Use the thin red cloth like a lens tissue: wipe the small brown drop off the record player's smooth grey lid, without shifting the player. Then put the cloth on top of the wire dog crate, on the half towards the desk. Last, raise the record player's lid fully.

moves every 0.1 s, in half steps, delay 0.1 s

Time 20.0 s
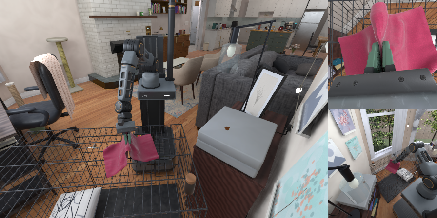C532 R454642394517573434403499474006e459539477

R559386507502492499500
R568390509500490500500
R578396509500488500500
R585400509500486500500
R593410511502484499500
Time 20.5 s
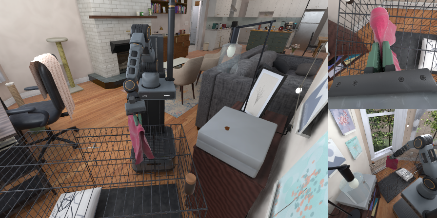C532 R472610397523573436406499466006e468520491

R599418512501482497500
R606424512501480497500
R610432515500478500500
R618440516500476500500
R621450517499474498500
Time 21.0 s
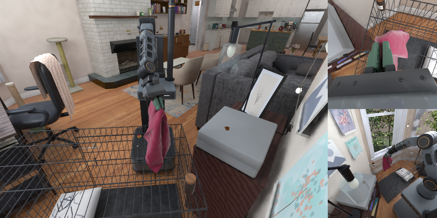C532 R499590400534573441413499450006e477512502

R625456516501472497500
R625464516502472499500
R628470517500470500500
R629476519499470498500
R629480519499472498500
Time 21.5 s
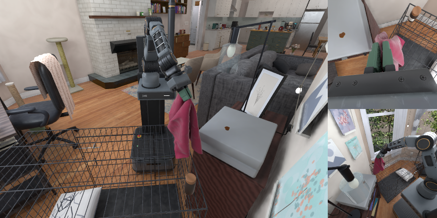C532 R531580404548573451428500430006e486512504

R629484519499472498500
R630488520501472497500
R630492520501474497500
R627496520500476500500
R627500520500476500500
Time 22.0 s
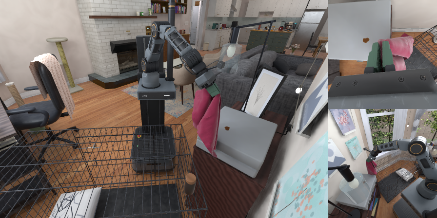C532 R565577409559572464447501415006e497517500

R620504520499478498490
R612506518499482498500
R594508515499486498500
R580508513501488497500
R561508510501490497500
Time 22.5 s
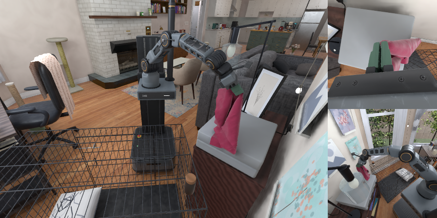C532 R594578414564572474462500407002e511528494

R549506509500492500500
R532504505500494500500
R521502503
hold
hold
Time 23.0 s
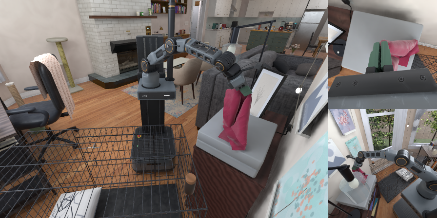C532 R604579415566572478467501406002e518537491

hold
R500500500
hold
hold
hold
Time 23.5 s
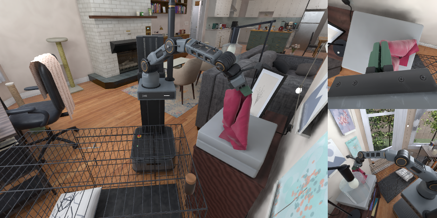C532 R604579415566572478467501406002e518537491

hold
hold
hold
hold
hold
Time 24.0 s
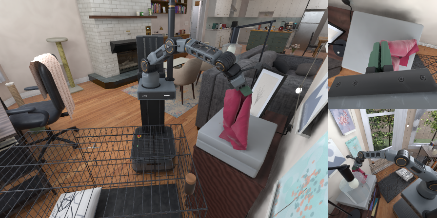C532 R604579415566572478467501406002e518537491

hold
hold
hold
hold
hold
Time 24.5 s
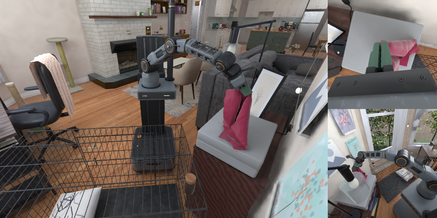C532 R604579415566572478467501406002e518537491

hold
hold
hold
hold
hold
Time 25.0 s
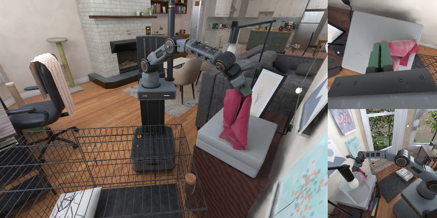C532 R604579415566572478467501406002e518537491

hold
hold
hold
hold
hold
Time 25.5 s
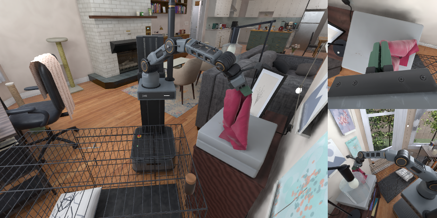C532 R604579415566572478467501406002e518537491

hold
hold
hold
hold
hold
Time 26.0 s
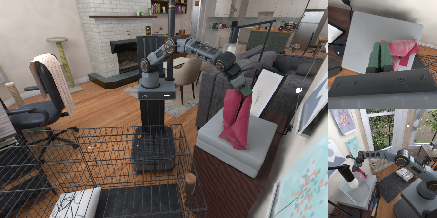C532 R604579415566572478467501406002e518537491

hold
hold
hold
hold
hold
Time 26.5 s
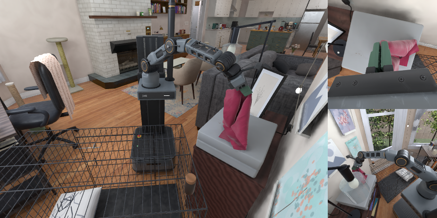C532 R604579415566572478467501406002e518537491

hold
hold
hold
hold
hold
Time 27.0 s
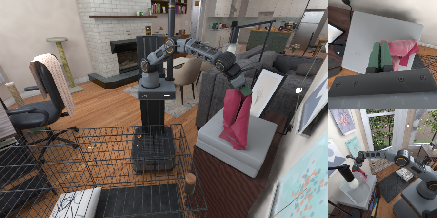C532 R604579415566572478467501406002e518537491

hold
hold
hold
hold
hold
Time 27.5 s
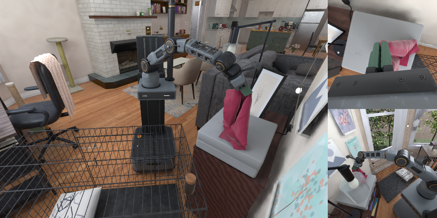C532 R604579415566572478467501406002e518537491

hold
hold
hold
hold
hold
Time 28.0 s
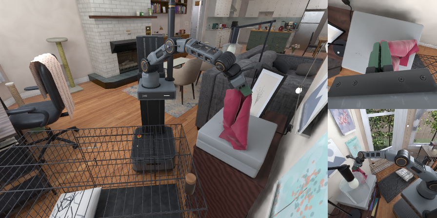C532 R604579415566572478467501406002e518537491

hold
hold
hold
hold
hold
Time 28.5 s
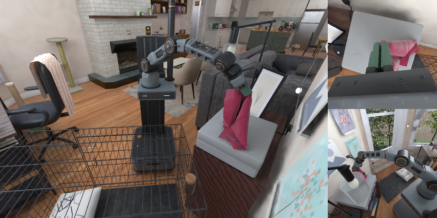C532 R604579415566572478467501406002e518537491

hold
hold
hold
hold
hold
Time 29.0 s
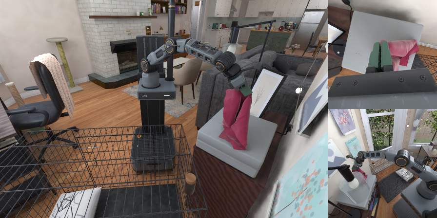C532 R604579415566572478467501406002e518537491

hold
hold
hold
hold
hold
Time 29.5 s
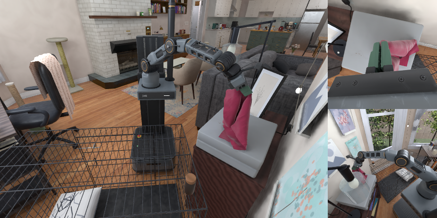C532 R604579415566572478467501406002e518537491

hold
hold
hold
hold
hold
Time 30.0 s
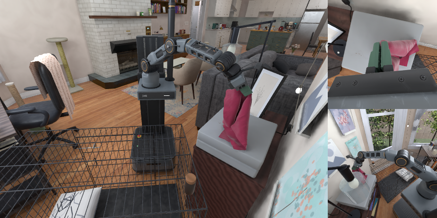C532 R604579415566572478467501406002e518537491

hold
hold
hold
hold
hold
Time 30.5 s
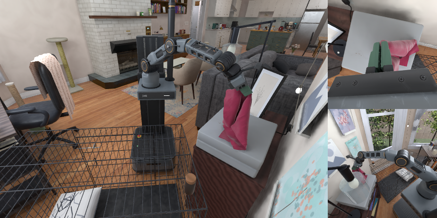C532 R604579415566572478467501406002e518537491

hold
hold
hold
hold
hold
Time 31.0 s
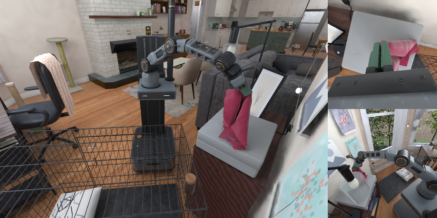C532 R604579415566572478467501406002e518537491

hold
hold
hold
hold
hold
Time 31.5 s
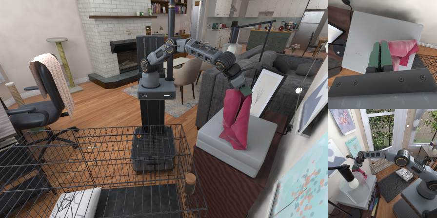C532 R604579415566572478467501406002e518537491

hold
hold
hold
R498508501
R498520501
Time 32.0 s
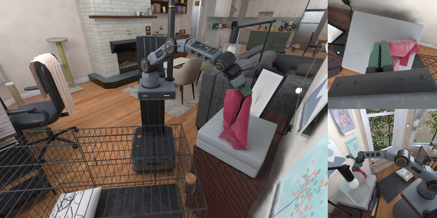C532 R604579415566572478467501406002e518537491

R497538502
R495554503
R494564506
R494568506
R494570506498498501500
